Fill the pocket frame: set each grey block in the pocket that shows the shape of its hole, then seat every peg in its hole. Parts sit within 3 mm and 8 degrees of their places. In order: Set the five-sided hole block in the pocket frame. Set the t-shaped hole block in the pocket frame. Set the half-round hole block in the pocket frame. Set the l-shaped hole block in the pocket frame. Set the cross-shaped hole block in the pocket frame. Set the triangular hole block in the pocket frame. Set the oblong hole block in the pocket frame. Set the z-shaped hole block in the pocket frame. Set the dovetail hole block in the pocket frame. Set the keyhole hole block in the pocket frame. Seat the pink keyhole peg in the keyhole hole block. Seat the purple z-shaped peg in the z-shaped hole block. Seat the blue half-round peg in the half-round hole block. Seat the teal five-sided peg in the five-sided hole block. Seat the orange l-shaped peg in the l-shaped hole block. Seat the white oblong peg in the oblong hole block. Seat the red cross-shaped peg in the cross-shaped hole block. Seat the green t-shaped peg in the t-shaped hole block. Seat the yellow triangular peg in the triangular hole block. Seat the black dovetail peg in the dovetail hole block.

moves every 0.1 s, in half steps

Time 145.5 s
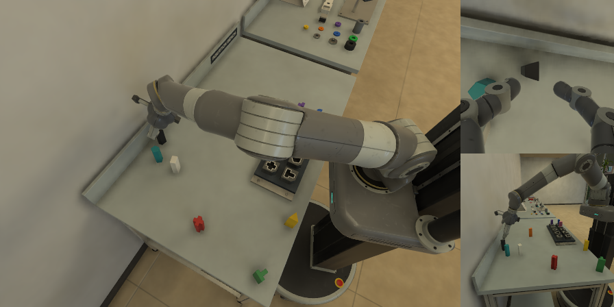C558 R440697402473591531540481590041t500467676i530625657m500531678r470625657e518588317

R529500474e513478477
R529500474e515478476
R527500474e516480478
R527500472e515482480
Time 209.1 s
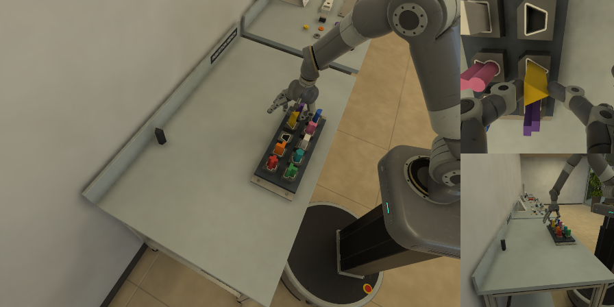C558 R574702423500600501412500548024t500475675i530598676m500522677r470595676e587557361

R500510500
R500510500
R500510500
R500512500
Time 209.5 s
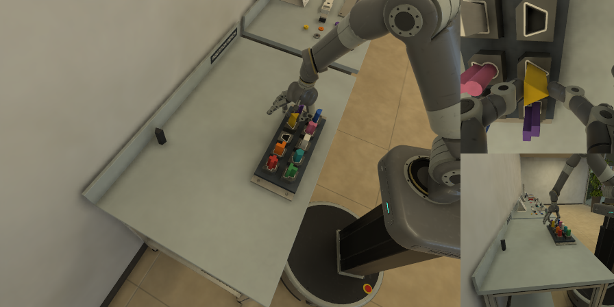C558 R574704423500600501413500549024t500475675i530598676m500522677r470595676e586558362

R500512500e491508503
R500510500e492508502
R499506498e497504503
Re499502503
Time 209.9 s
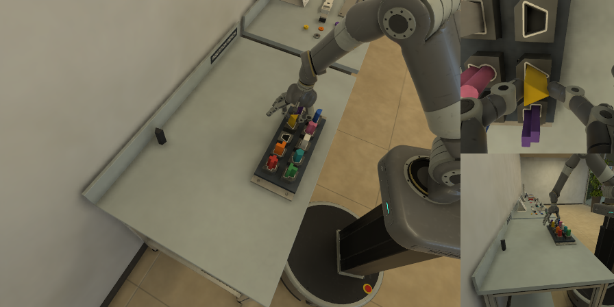C558 R574707423500600501413500549024t500475675i530598676m500522677r470595676e585559363

hold
R500502500
Rt500513496m500481494
Rt500506498m500491497
R500500500t500499500m500500501
R500498500t500498500m500501500
Rt500497500m500502500
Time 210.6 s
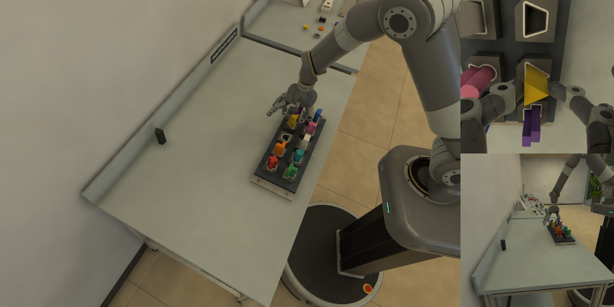C558 R574706423500600501413500548028t500473675i530598676m500524678r470595676e585559363

R500498500t500497500m500502499
R500496500t500498500
R500490500i500502499m500502500r500502499
R500486500t500499500i500514492m500503500r500515492
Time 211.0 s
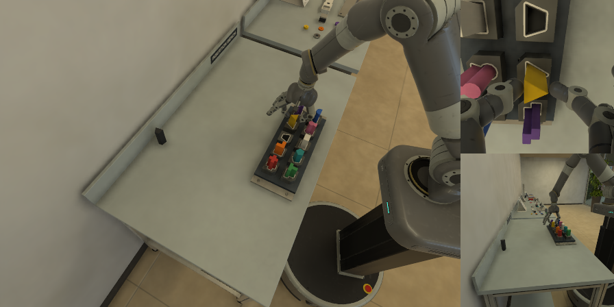C558 R574705423500600501413500548032t500471675i530598675m500526677r470596676e585558363

R500480500i500520487m500503501r500520489
R500472500t500499501i500520487r500520488
R491456497500494500500t500499501i500513490r500515489
R472438492498486501500i500509493r500510492
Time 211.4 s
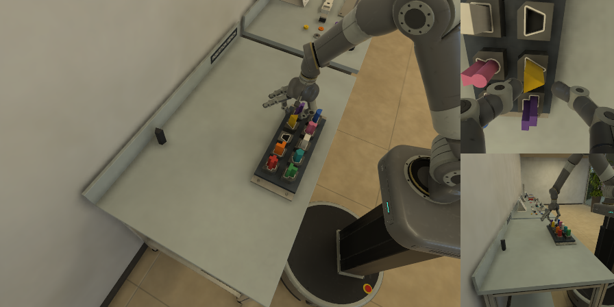C558 R572697422500600501411499545036t500469676i530620661m500528678r470619662e588555359

R441446486497470499500t500499500i500506495r500507494
R406476478499452498500
R382500474499442498500r500502498
R374508470500436500500e461530492
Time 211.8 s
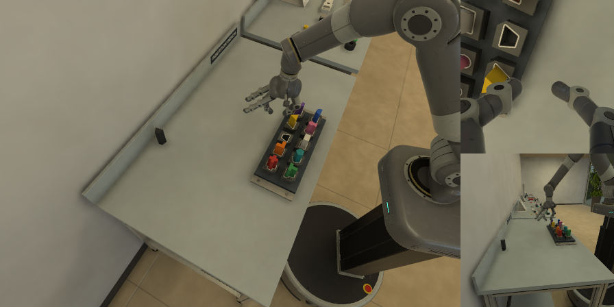C558 R551692418500600500400500509036t500469676i530625657m500529678r470624658e586554355

R381514472500438500500r500501499
R394522472498446501500
R416522481499458503500
R446516490501472502500
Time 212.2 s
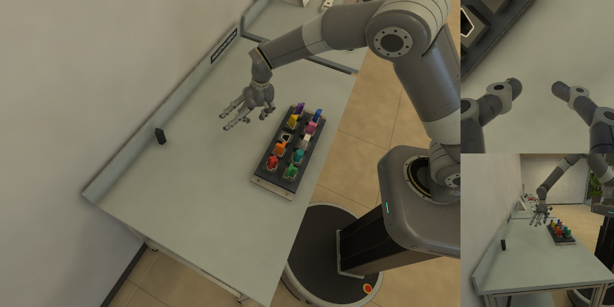C558 R529696412501600500404501472037t500469676i530625657m500529678r470624657e577562355

R475506494501486502500
R492502496
hold
hold
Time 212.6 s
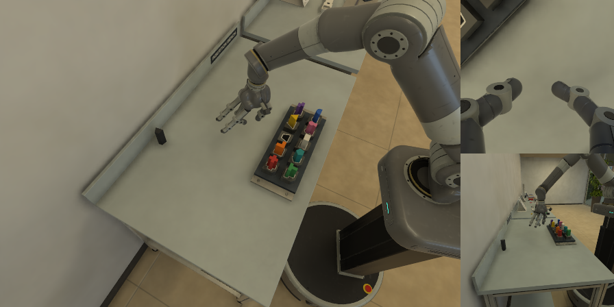C558 R528697412500600500405500468037t500469676i530625657m500529678r470624657e576563355

hold
B505500500
B516500500
B531500500
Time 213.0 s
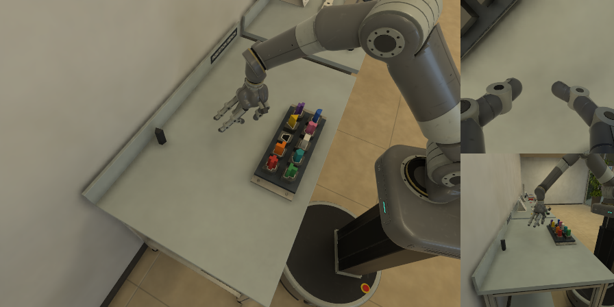C558 R523696413500600500405500468037t500469676i530625657m500529678r470624657e573563356

R494504500 B544500500
B552500500
B554500499
B551500499
